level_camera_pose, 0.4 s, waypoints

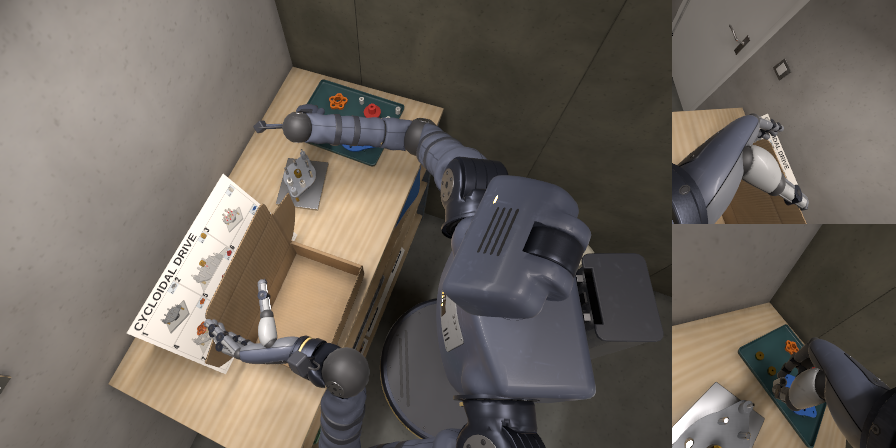R -197 1070 754, 0 100 6, 6 -6 100, 2, tips 15 34 124, 17 58 125, 6 45 63, -10 43 56, -22 42 51. L -254 749 179, -51 5 86, 82 -27 51, 96, tips 15 12 123, 21 -106 124, 4 -106 125, -13 -107 122, -28 -104 102. Base. Camera 1198, -10 91 40, 99 11 0
R451768438500600506506494600002t500500500i500500500m500500500r500500500l500500500 L436687295449505586582473551096t500500500i500500500m500500500r500500500l500500500 B500500500

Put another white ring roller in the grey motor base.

R449765429500600505515495599000t501508498i500493498r500500501 L437687295
